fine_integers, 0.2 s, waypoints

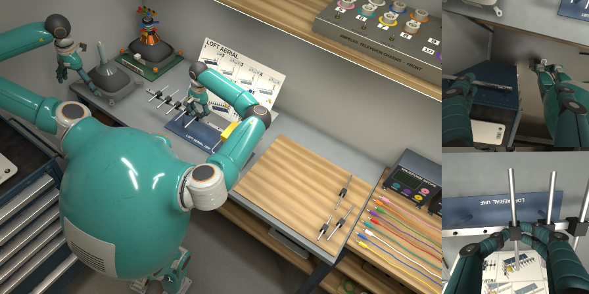R 472 34 134, 2 2 -100, 13 99 2, 13, tips 0 -15 144, 12 15 145, -12 15 146. L 213 377 334, 0 0 -100, 0 -100 0, 126, tips 0 75 145, 12 -74 147, -12 -74 147. Base. Camera -402 -456 1186, 57 24 -78, 46 -89 6
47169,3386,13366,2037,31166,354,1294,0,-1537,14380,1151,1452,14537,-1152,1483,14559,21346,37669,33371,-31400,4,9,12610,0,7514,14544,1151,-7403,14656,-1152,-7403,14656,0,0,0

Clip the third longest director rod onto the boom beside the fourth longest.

47132,3390,11912,2032,31240,270,37,0,1649,12481,1151,-1205,13203,-1152,-1184,13299,21489,37713,33343,-31404,6,17,12610,0,7514,14544,1152,-7403,14656,-1151,-7403,14656,-3,21,1
